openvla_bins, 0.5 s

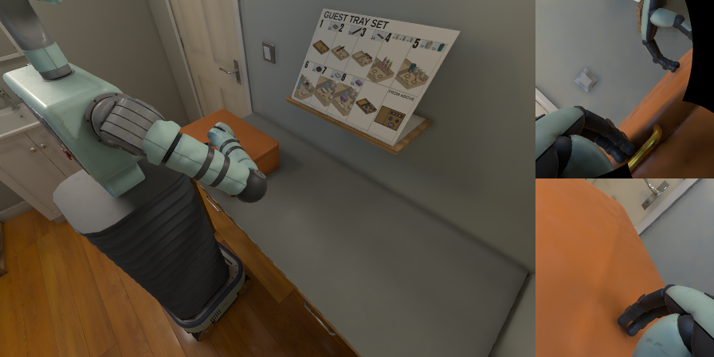R -146 -106 1061, 7 67 74, 18 -74 65, 50, tips 13 8 105, 18 71 106, 3 70 106. L -337 -98 1108, 48 26 84, -56 83 7, 31, tips 13 -18 104, 18 -61 105, 4 -63 105. Base. Camera 836, -7 -69 -72

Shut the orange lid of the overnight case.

128 128 128 128 128 128 158 128 128 128 128 128 128 128 128 128 126 116 115 128 128 128 98 128 128 128 128 128 128 128 131 128 128 128 128
